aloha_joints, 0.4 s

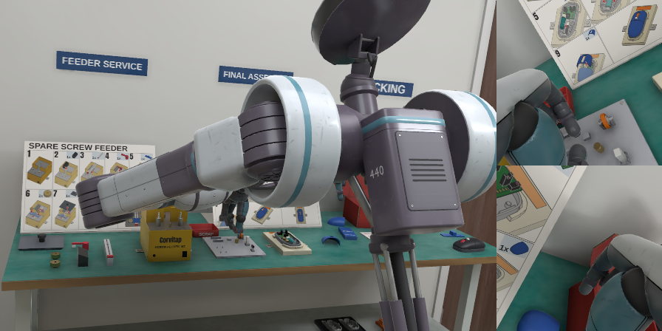R joints 120 54 -105 83 53 -70 67, 868 -479 123, -10 -18 -98, 86 -50 0, 40, tips 21 16 153, 21 100 155, 9 54 93. L joints 86 34 -75 114 28 -89 78, 694 19 49, 1 0 -100, -100 -8 -1, 3, tips 24 -41 133, 27 -75 135, 9 -55 93. Torso joints 436. Base. Camera -741 604 563, 90 -39 -19, -38 -92 9
[1.506, 0.591, -1.313, 1.997, 0.493, -1.562, 1.361, 0.03, 0.024, -0.041, 0.133, 0.027, -0.075, 0.135, 0.009, -0.055, 0.093, 2.088, 0.936, -1.831, 1.447, 0.930, -1.224, 1.166, 0.34, 0.021, 0.016, 0.153, 0.021, 0.100, 0.155, 0.009, 0.054, 0.093, 0.436, 0.000, 0.000, 0.000]

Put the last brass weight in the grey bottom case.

[1.486, 0.563, -1.327, 1.967, 0.462, -1.543, 1.363, 0.03, 0.024, -0.041, 0.133, 0.026, -0.075, 0.135, 0.009, -0.055, 0.093, 2.088, 0.936, -1.831, 1.449, 0.930, -1.225, 1.167, 0.34, 0.021, 0.017, 0.153, 0.021, 0.099, 0.154, 0.009, 0.054, 0.092, 0.436, 0.000, 0.000, 0.000]
